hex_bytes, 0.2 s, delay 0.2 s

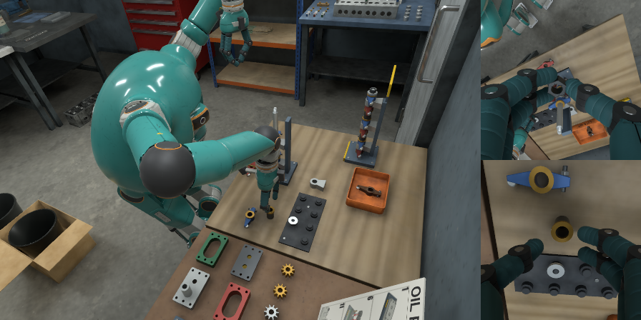R 15 705 576, 0 100 0, 30 0 95, 33, tips 0 -26 146, 12 24 146, -12 25 147. L -49 410 910, -2 100 0, 82 1 57, 7, tips 0 12 145, 12 -12 146, -12 -13 147. Base. Camera 780, -7 68 73, 100 10 0

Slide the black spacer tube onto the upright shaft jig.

800800800800800800BD0800800800800800800800800800800800800800800800FFF800800800800800800800800800800800800
